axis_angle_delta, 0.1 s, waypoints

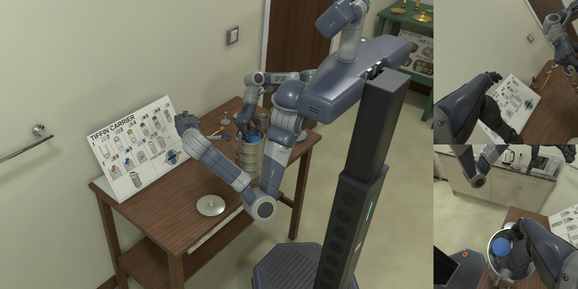R 312 83 226, -45 2 -89, 3 100 1, 29, tips 16 15 125, 15 73 125, 7 45 63, -10 43 56, -22 41 51. L 375 364 356, 41 -29 -87, -71 50 -50, 96, tips 15 28 114, 21 -121 115, 4 -122 116, -13 -122 112, -28 -118 91. Base. Camera -492 1180 1255, 53 -58 -62, -74 -67 0

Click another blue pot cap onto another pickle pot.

right position: 0.0 0.0 0.0; rotation: -0.59 -0.75 0.32 0.1; gripper: 3.3; thumb: 0.0 -0.4 0.0; index: -0.1 0.4 0.0; middle: 0.0 0.0 0.1; ring: 0.0 0.0 0.0; little: 0.1 -0.1 0.1
left position: 0.0 0.0 -0.1; rotation: 0.56 0.83 0.04 0.3; thumb: 0.0 0.0 0.0; middle: 0.0 0.0 0.0; ring: 0.0 0.0 0.0; little: 0.1 0.0 0.0
base: 0.1 0.0 0.0
